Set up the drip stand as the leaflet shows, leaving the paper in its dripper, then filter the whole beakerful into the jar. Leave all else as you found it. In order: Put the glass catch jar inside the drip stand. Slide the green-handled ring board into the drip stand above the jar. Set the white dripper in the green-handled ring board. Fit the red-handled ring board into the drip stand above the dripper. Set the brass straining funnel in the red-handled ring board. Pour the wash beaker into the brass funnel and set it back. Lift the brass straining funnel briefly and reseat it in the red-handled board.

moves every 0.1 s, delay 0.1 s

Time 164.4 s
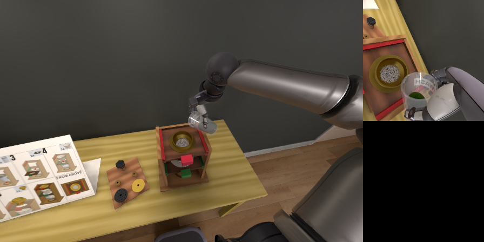C546 R518586327519595474456532584048t512509604i518569605m504570605r489566602e585541278 E489546

R491513498504500480500t504540487m500487497
R492513498504500481500
R492512498504500483500
R493510498503500485500
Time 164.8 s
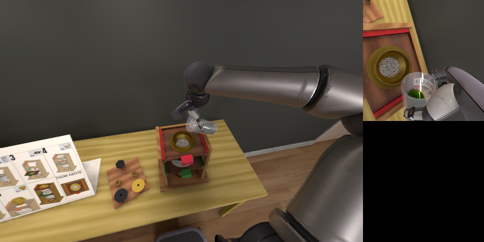C546 R516589326537590477463537585048t513509604i518569605m503570605r489566602e576535281 E489546

R494508498502500487500
R495506498502500490500
R496504498502500492500
R497503499501500494500
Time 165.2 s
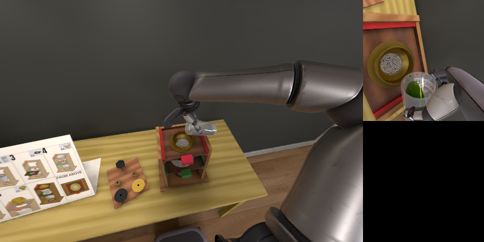C546 R515592326551584480469540586048t514509604i518569605m503570605r489566602e568531283 E489546

R497502499501500495500
R498502499
R498501499501500497500
R498501499501500497500
